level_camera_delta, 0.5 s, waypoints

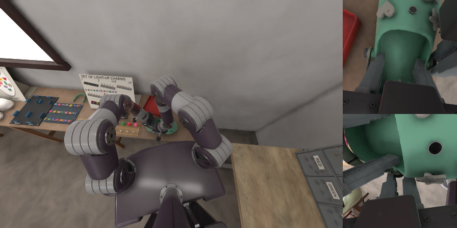R -121 818 299, -47 88 4, 88 47 -7, 14. L -130 820 363, 42 91 -3, -8 0 -100, 50. Base. Head -13 61. Camera 887, 0 87 48, 100 0 0

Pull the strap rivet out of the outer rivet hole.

R498499482500500500486 L500500499500500500501 B500500500
